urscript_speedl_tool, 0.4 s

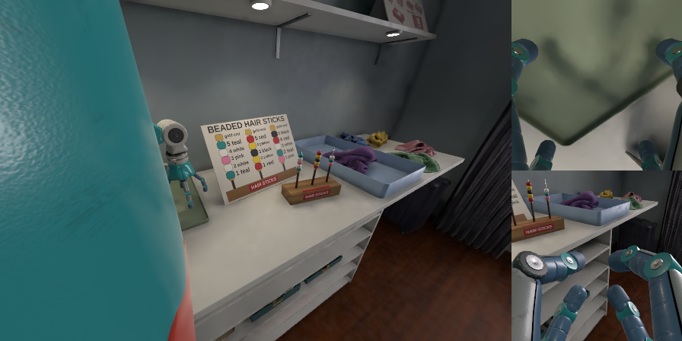R 223 262 15, 44 0 90, 64 70 -31, 30, tips 0 -22 123, 22 0 123, 0 21 123, -22 0 123. L -238 346 477, 0 100 0, -52 0 85, 116, tips 0 65 123, 64 0 124, 0 -65 124, -65 0 124. Base. Head 58 28. Camera 409, 0 47 88, 100 0 0

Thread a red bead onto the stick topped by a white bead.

speedl(in_tool([0.000, 0.000, 0.000, 0.00, 0.00, 0.00]), a=5) # right
rq_move(196) # right
set_thumb([0.000, 0.000, 0.000]) # right
set_index([0.000, 0.000, 0.000]) # right
set_middle([0.000, 0.000, 0.000]) # right
set_ring([0.000, 0.000, 0.000]) # right
speedl(in_tool([0.080, 0.112, -0.068, 0.00, -0.01, -0.31]), a=5) # left
rq_move(74) # left
set_thumb([0.000, -0.018, 0.001]) # left
set_index([-0.032, 0.000, 0.001]) # left
set_middle([0.000, 0.032, 0.001]) # left
set_ring([0.032, 0.000, 0.001]) # left
set_base([0.000, 0.000, 0.000])
set_head([0.00, 0.00])
